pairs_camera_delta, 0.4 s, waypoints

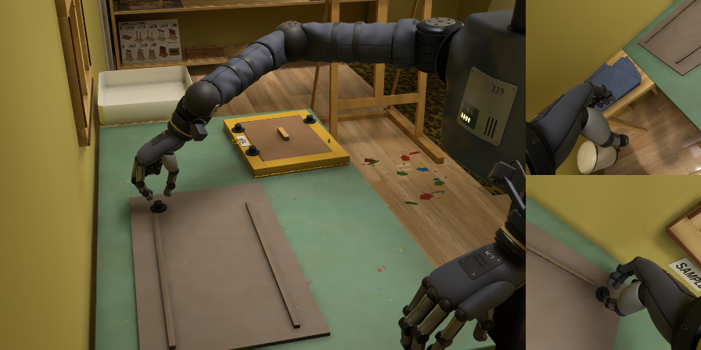R -222 35 1254, -1 88 48, -98 9 -17, 22, tips 15 29 124, 24 65 126, 6 65 126, -10 40 66, -22 39 59. L 221 194 713, 0 88 48, 98 -9 17, 72, tips 15 -3 125, 21 -90 125, 4 -91 125, -12 -91 122, -28 -93 108. Camera 688, 0 -88 -48

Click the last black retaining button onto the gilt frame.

R: position x=-1 y=+22 z=+14 grip=-1 thumb thumb_x=-1 thumb_y=+0 thumb_z=+0 index index_x=+0 index_y=+0 index_z=+0 middle middle_x=+0 middle_y=+0 middle_z=+0 ring ring_x=+0 ring_y=+0 ring_z=+0 little little_x=+0 little_y=+0 little_z=+0 | L: position x=+0 y=+0 z=+0 grip=+1 thumb thumb_x=+0 thumb_y=-1 thumb_z=+0 index index_x=+0 index_y=+0 index_z=+0 middle middle_x=+0 middle_y=+0 middle_z=+0 ring ring_x=+0 ring_y=+0 ring_z=+0 little little_x=+0 little_y=+0 little_z=+0
